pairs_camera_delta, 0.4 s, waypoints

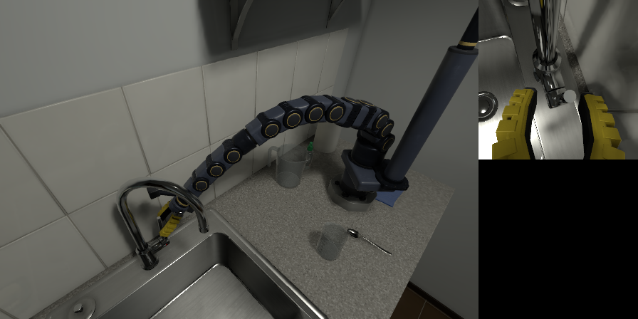R -211 178 650, -64 72 27, -35 -58 73, 40. Camera 683, 0 -78 -63

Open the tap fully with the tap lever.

position x=+9 y=+23 z=-17 rotation rx=+0.3 ry=-1.8 rz=-2.1 grip=-2
